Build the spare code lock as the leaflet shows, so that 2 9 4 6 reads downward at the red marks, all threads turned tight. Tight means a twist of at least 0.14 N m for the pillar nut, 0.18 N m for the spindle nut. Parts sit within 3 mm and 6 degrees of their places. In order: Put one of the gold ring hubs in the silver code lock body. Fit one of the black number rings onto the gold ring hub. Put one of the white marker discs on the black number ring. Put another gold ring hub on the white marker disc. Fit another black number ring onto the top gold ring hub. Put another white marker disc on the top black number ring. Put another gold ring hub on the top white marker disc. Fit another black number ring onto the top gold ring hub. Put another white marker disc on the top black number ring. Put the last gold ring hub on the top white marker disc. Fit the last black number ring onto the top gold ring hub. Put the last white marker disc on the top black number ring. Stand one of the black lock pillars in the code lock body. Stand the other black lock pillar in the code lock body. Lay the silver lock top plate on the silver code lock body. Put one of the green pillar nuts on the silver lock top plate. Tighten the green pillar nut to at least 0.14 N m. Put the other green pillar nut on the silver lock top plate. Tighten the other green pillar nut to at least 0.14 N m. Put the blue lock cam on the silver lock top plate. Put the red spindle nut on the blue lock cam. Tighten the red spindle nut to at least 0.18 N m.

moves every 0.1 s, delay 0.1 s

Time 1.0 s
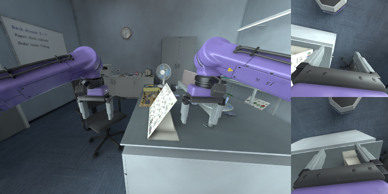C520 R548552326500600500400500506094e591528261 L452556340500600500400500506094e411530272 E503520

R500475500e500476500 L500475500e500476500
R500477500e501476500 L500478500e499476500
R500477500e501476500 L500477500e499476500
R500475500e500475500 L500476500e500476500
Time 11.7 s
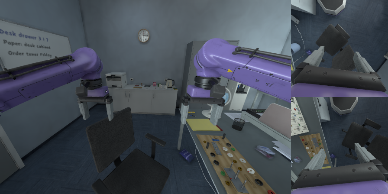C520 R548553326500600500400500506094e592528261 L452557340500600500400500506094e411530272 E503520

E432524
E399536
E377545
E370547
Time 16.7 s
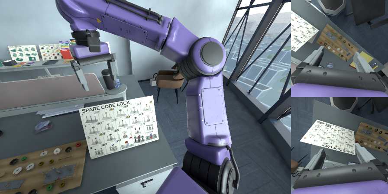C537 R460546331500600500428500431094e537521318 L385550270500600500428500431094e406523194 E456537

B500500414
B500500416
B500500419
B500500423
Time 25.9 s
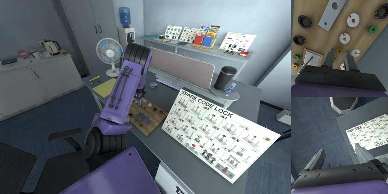C542 R609544252500600500444500583094e583519177 L491648396500600500550500587033e494534336 E556542

hold
L501509499500501500500
L502517499
L502518499
L501511500
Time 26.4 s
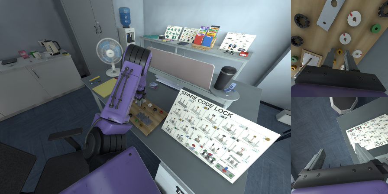C542 R609544252500600500444500583094e583519178 L491652395500600500551500586033e494535338 E556542

L500504500
L500501499
hold
L500500500500500500467
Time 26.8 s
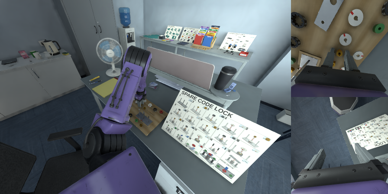C542 R609544252500600500444500583094e583519177 L492654395500600500551500586033e494537339 E556542

hold
hold
hold
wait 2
L500476500e502487489
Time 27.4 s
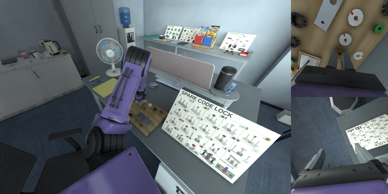C542 R609544252500600500444500583094e583519177 L492654395500600500551500586018e494537339 E556542

L501454498500497500500e502474478
L502440491500484500500e507467468
L503446480500468500500e513469463
L506458467500457500500e520473458
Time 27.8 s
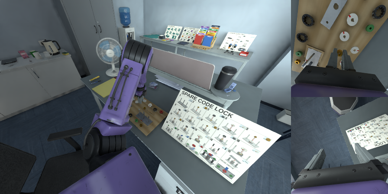C542 R609544252500600500444500583094e583519177 L492641394500600500545500589018e495530332 E556542

L508470457499453500500e523477454
L510481449499452500500e524482452
L510488447499453500500e523487452
L509493450499458500500e520491456
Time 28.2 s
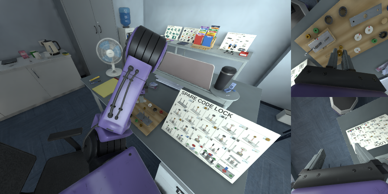C542 R609545252500600500444500583094e583519177 L495628378500600501483499599018e505519311 E556542

L507496457499465499500e516495463
L506498468499473499500
L504500477499480500500
L502501487499488500500
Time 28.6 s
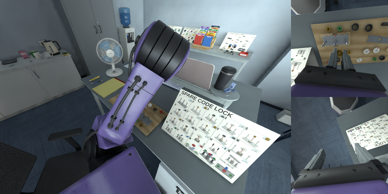C542 R609544252500600500444500583094e583519178 L497627364500600501444500583018e510518300 E556542

L501500494
L500500498
hold
hold
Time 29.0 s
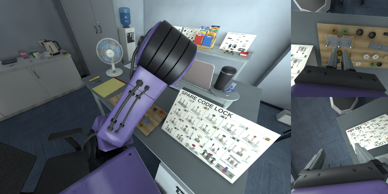C542 R609544252500600500444500583094e583519177 L498627361500600500438500579018e510518298 E556542

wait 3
L501513500
L501526499
L501530499
L500522499
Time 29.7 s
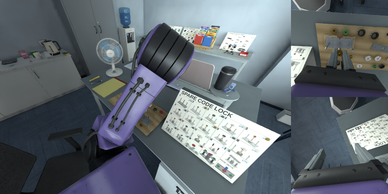C542 R609544252500600500444500583094e583519177 L498634361500600499438500579018e510520303 E556542

L500513500
L500508500
hold
hold
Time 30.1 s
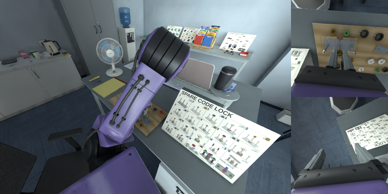C542 R609544252500600500444500583094e583519178 L498638361500600500438500579018e510521306 E556542

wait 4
L500500500
L500499500
hold
L501500500
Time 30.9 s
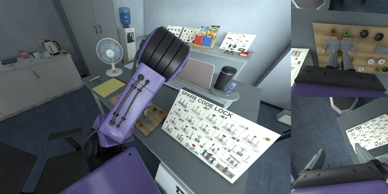C542 R609544252500600500444500583094e583519177 L498637361500600500438500579018e510521305 E556542

L501501499
L501502499
hold
L500502500
hold
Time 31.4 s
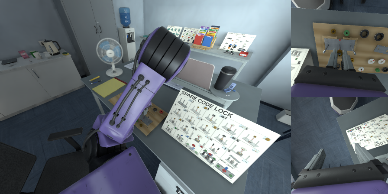C542 R609545252500600500444500583094e583519178 L498637361500600500438500579018e511521306 E556542

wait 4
L500500500e503502498
L500499500
hold
L500500500
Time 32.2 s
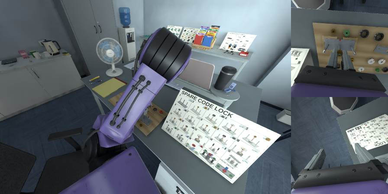C542 R609544252500600500444500583094e583519177 L498637361500600500438500579018e511521305 E556542

L499501500
L499502500
hold
L500502500
hold
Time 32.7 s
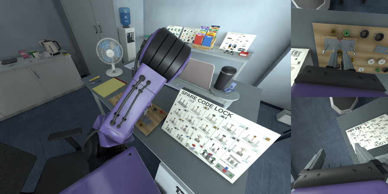C542 R609544252500600500444500583094e583519177 L498638361500600500438500579018e511521306 E556542

hold
hold
L500510499
L500520500
L500528500
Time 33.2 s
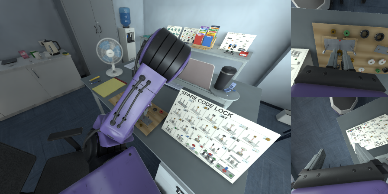C542 R609544252500600500444500583094e583519178 L498640361500600500438500579018e511522308 E556542

L500528500
L500524500
L500518500
L500512500
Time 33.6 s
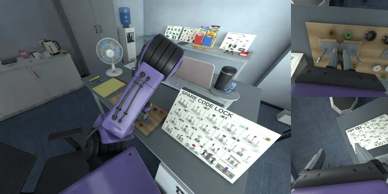C542 R609544252500600500444500583094e583519177 L498649361500600499438500579018e511525314 E556542

L500508499
L500504500
L500502500500500500510
L500500500500500500508
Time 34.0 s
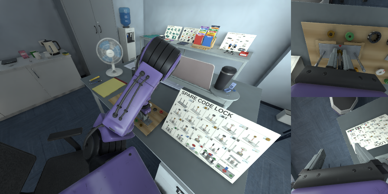C542 R609544252500600500444500583094e583519177 L498652361500600500438500579018e511527317 E556542

hold
hold
L500500500
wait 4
L500476500e504490480
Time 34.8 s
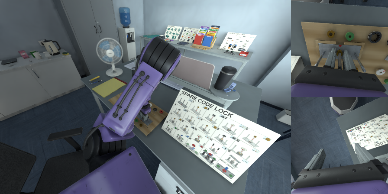C542 R609544252500600500444500583094e583519177 L498652361500600500438500579026e511527317 E556542

L499453500e503481463
L496439502501495500500e501477455
L490444504500488500520e498483465
L478457512500483500500
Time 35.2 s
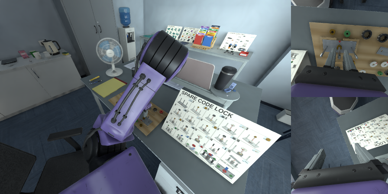C542 R609544252500600500444500583094e583519177 L498640361500600500437500578026e511522307 E556542

L465471520499480500500
L455486525499479500500
L451497526499478500500
L451507526500478501500e487510538
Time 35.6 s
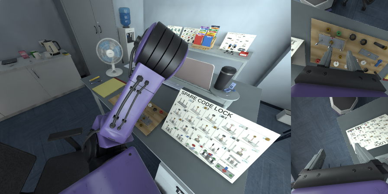C542 R609544252500600500444500583094e583519177 L487627367501600500421500561046e507519306 E556542

L453515525500478501500e487515540
L458525523500479501500e487519542
L464534519501479501500e485522542
L474538514501481501500e488523536
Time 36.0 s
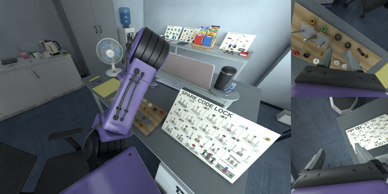C542 R609544252500600500444500583094e583519177 L470631376501600499407501537046e502523320 E556542

L484537508501484500500e491521529
L493531504501488500500
L497523501501491500500
L500513500
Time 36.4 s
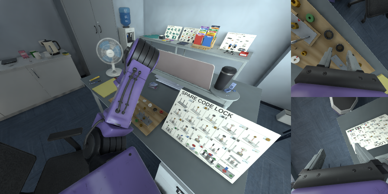C542 R609545252500600500444500583094e584519177 L463645380500600500401500517046e498531332 E556542

L500505500500498500500
hold
hold
hold
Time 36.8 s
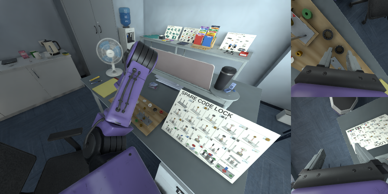C542 R609545252500600500444500583094e584519177 L463648380500600500401500512046e498533334 E556542

L500510500
L500518500
L500519500
L500511500
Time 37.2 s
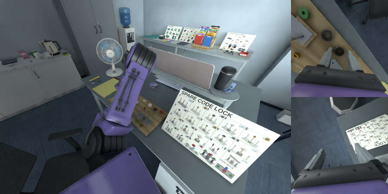C542 R609545252500600500444500583094e583520177 L463652380500600500401500512046e497535335 E556542

L500504500
hold
hold
L500500500500499500460
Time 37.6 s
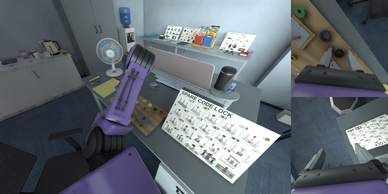C542 R609545252500600500444500583094e583520177 L463654380500600500401500512046e496536337 E556542

L500500500500499500460
L500500500500500500463
hold
hold
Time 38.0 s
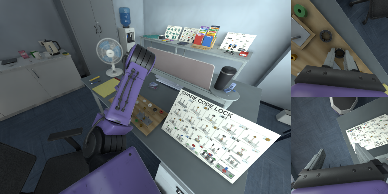C542 R609545252500600500444500583094e583519177 L463654380500600500401500512030e496536337 E556542

hold
L500476500
L502453499e512478474
L511440494
L522446487500502501500
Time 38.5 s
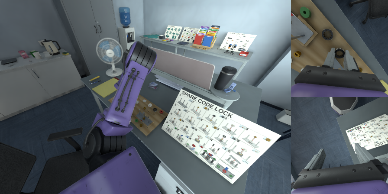C542 R609545252500600500444500583094e584519177 L463647380500600500401500512030e498532332 E556542

L535460480
L546473475499503500500
L553486471499503500500e527491454
L554492470499503499500e526495456
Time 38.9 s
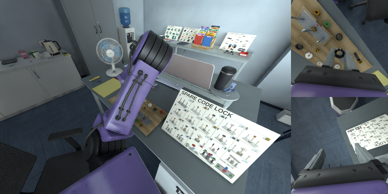C542 R609544252500600500444500583094e583519178 L474631374500600501401499514030e506523317 E556542

L549497472
L542498476499502499500
L532500481e506496477
L523500487e498494485
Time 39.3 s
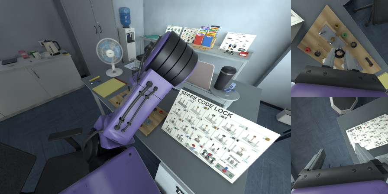C542 R609545252500600500444500583094e583519178 L492629364500600501402500517030e514522302 E556542

L513501493500501500500e495494493
L506500497e496497497
Le499499500
hold
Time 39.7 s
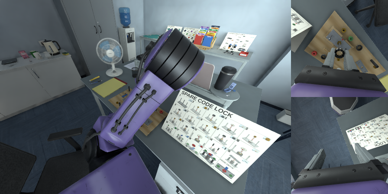C542 R609544252500600500444500583094e583519177 L498629361500600500402500519030e514520298 E556542

hold
hold
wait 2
L500512500500499500500
L500524500
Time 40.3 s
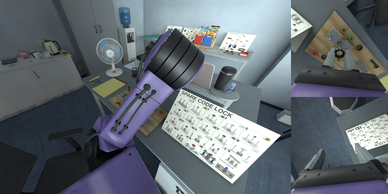C542 R609545252500600500444500583094e583519177 L498629361500600500402500519030e514520298 E556542

L500532500500499500500
L500533500e503512522
L500532500e503513522
L500531499e502513522
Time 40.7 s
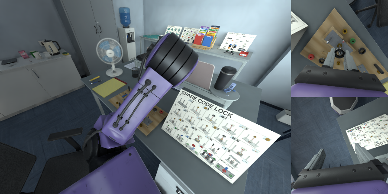C542 R609545252500600500444500583094e583519177 L498639361500600500402500518030e515523305 E556542

L500526500e501511520
L500520500e500509515
L500513500e500506510
L500508499e499504506
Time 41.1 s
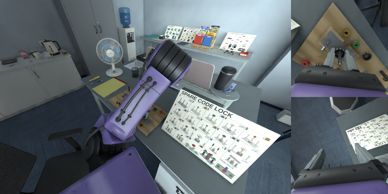C542 R609545252500600500444500583094e583519177 L498650361500600500402500518030e515528313 E556542

L500504500e500502503
hold
hold
hold
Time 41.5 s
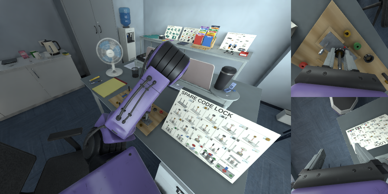C542 R609544252500600500444500583094e583519177 L498651361500600500402500518030e515529314 E556542

L500501500
L500502500
L500504500
L500505500
hold
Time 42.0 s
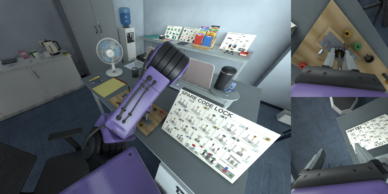C542 R609544252500600500444500583094e583519177 L498652361500600500402500518030e515529315 E556542

L500502500500500500510
L500500499500500500509
hold
L499500500
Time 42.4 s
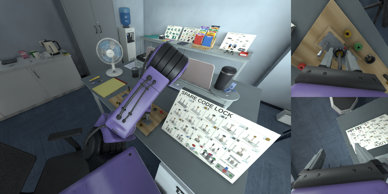C542 R609544252500600500444500583094e583519177 L498653361500600500402500518039e515530315 E556542

hold
hold
L500500500
hold
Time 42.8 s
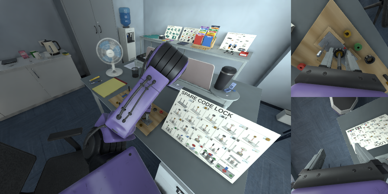C542 R609544252500600500444500583094e583519177 L498653361500600500402500518039e515530315 E556542

hold
L500476500
L500453501500499500507e499480466
L498441506500495500500e499479462
L494447512500489500500e499487474
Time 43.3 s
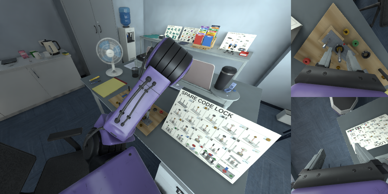C542 R609544252500600500444500583094e583519177 L498643361500600500401500517046e515526309 E556542

L489465528500481500500e498498500
L484482543499474500500e497508523
L480495553499471500500e495516540
L479500555500470500500e493520543
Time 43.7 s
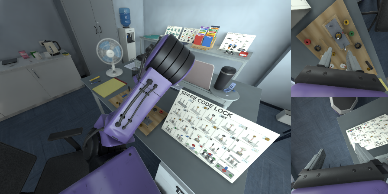C542 R609545252500600500444500583094e583519178 L494631372500600500400500492046e514524307 E556542

L479503554500470500500e491522543
L480506553501470500500e489526543
L481514551501471500500e488529543
L483523546501472500500e488532540
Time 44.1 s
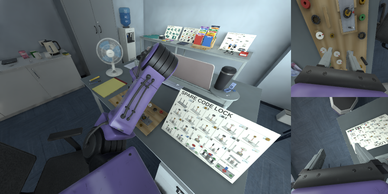C542 R609544252500600500444500583094e583519178 L487632392500600499410500456046e511532323 E556542

L487531532501476500500
L493534518501482500500
L498530507501490500500
L500523501
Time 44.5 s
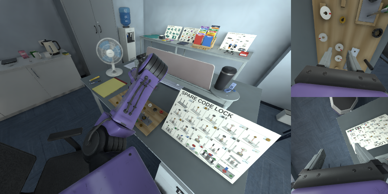C542 R609545252500600500444500583094e584519177 L483643403500600499426500433046e507543335 E556542

L500513500
hold
hold
hold
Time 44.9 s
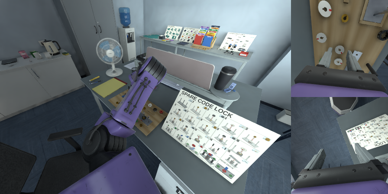C542 R609545252500600500444500583094e583519177 L482648403500600500427500431046e507547338 E556542

hold
hold
L500506500
L501512500
L500514499
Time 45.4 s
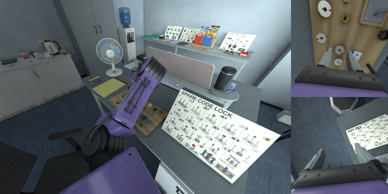C542 R609545252500600500444500583094e583519177 L483650403500600500427500431046e507547338 E556542

L500510500
L500506500
hold
hold
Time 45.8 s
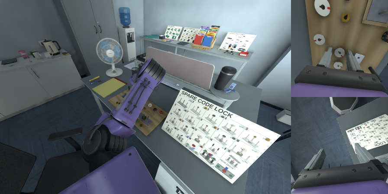C542 R609545252500600500444500583094e583519177 L483653403500600500427500432046e507549339 E556542

L500500500
L500500500500500500460
L500500500500500500460
L500500500500500500462
hold
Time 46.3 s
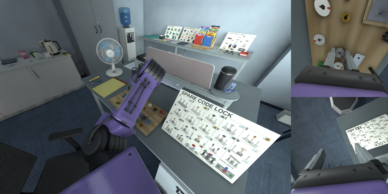C542 R609545252500600500444500583094e583519177 L483653403500600500427500432030e507549339 E556542

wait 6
L500476500e503488491
L500453498500498500500e504476483
L503440491500490500500e507468475
L506446481500481500500e510470471
